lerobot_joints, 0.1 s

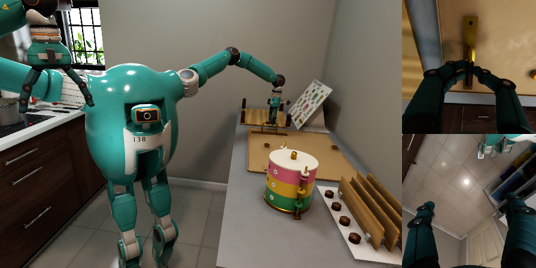R joints 109 95 -56 119 129 -113 -31, 288 -301 357, 0 0 -100, 0 100 0, 126, tips 0 -75 146, 12 74 147, -12 74 147. L joints 72 124 -115 70 -47 62 -99, 112 772 80, 0 -1 -100, 73 -69 1, 10, tips 0 14 145, 12 -13 146, -12 -12 147. Torso joints 481. Base. Camera 992 -353 519, -76 54 -36, 57 82 3
{"right_j1.pos": 108.8, "right_j2.pos": 95.1, "right_j3.pos": -55.8, "right_j4.pos": 118.9, "right_j5.pos": 128.5, "right_j6.pos": -112.6, "right_j7.pos": -31.1, "right_grip.pos": 100, "right_thumb_x.pos": 0.0, "right_thumb_y.pos": -74.9, "right_thumb_z.pos": 145.6, "right_index_x.pos": 11.5, "right_index_y.pos": 73.6, "right_index_z.pos": 146.7, "right_middle_x.pos": -11.5, "right_middle_y.pos": 73.6, "right_middle_z.pos": 146.7, "left_j1.pos": 72.5, "left_j2.pos": 124.2, "left_j3.pos": -114.7, "left_j4.pos": 70.2, "left_j5.pos": -46.7, "left_j6.pos": 62.1, "left_j7.pos": -98.8, "left_grip.pos": 8, "left_thumb_x.pos": 0.0, "left_thumb_y.pos": 14.4, "left_thumb_z.pos": 145.1, "left_index_x.pos": 11.5, "left_index_y.pos": -12.7, "left_index_z.pos": 146.4, "left_middle_x.pos": -11.5, "left_middle_y.pos": -12.4, "left_middle_z.pos": 146.6, "t1.pos": 481.2, "forward.pos": 0.0, "left.pos": 0.0, "turn_left.pos": 0.0}

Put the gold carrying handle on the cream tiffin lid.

{"right_j1.pos": 108.8, "right_j2.pos": 95.2, "right_j3.pos": -55.8, "right_j4.pos": 118.9, "right_j5.pos": 128.5, "right_j6.pos": -112.6, "right_j7.pos": -31.2, "right_grip.pos": 100, "right_thumb_x.pos": 0.0, "right_thumb_y.pos": -74.9, "right_thumb_z.pos": 145.6, "right_index_x.pos": 11.5, "right_index_y.pos": 73.6, "right_index_z.pos": 146.8, "right_middle_x.pos": -11.5, "right_middle_y.pos": 73.6, "right_middle_z.pos": 146.8, "left_j1.pos": 71.8, "left_j2.pos": 125.5, "left_j3.pos": -111.7, "left_j4.pos": 71.1, "left_j5.pos": -48.3, "left_j6.pos": 63.8, "left_j7.pos": -96.5, "left_grip.pos": 0, "left_thumb_x.pos": 0.0, "left_thumb_y.pos": -6.6, "left_thumb_z.pos": 135.1, "left_index_x.pos": 11.5, "left_index_y.pos": 2.6, "left_index_z.pos": 139.1, "left_middle_x.pos": -11.5, "left_middle_y.pos": 3.9, "left_middle_z.pos": 139.2, "t1.pos": 481.2, "forward.pos": 0.0, "left.pos": 0.0, "turn_left.pos": 0.0}
